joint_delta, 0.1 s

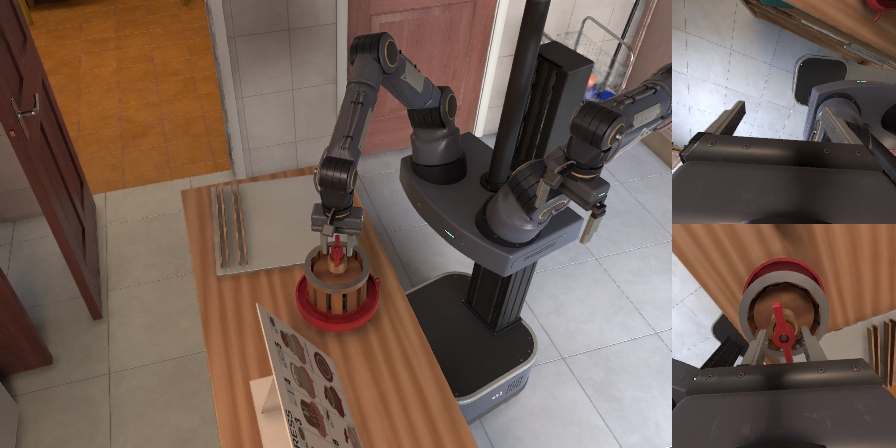R joints -28 51 3 75 -22 66 -9, 507 34 205, 0 0 -100, 78 -63 0, 47. L joints -4 -33 -10 110 -25 100 -9, 180 360 404, 0 0 -100, 0 -100 0, 110. Torso joints 531. Base. Camera 1014 874 1233, -37 -62 -69, -85 52 0

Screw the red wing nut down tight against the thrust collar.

R500501500498500502500462 B500500500
